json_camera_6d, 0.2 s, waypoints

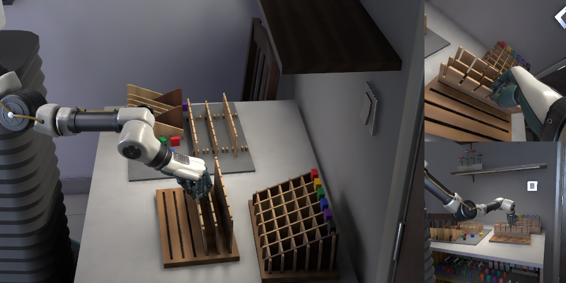R -39 128 1619, 19 81 56, 98 -20 -3, 0, tips 15 40 124, 23 54 125, 6 55 126, -10 43 56, -22 42 51. Base. Camera 1067, -1 -85 -53
{"arm": {"position": [-0.039, 0.128, 1.619], "rotation": [-0.088, -0.550, 0.831, 0.979, -0.203, -0.030], "gripper": 0.000, "thumb": [0.015, 0.040, 0.124], "index": [0.023, 0.054, 0.125], "middle": [0.006, 0.055, 0.126], "ring": [-0.010, 0.043, 0.056], "little": [-0.022, 0.042, 0.051]}, "base": [0.000, 0.000, 0.000]}

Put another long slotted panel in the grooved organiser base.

{"arm": {"position": [-0.039, 0.136, 1.620], "rotation": [-0.086, -0.573, 0.815, 0.963, -0.256, -0.079], "gripper": 0.000, "thumb": [0.017, 0.063, 0.114], "index": [0.021, 0.042, 0.120], "middle": [0.006, 0.042, 0.119], "ring": [-0.010, 0.043, 0.056], "little": [-0.021, 0.040, 0.052]}, "base": [0.000, 0.000, 0.000]}
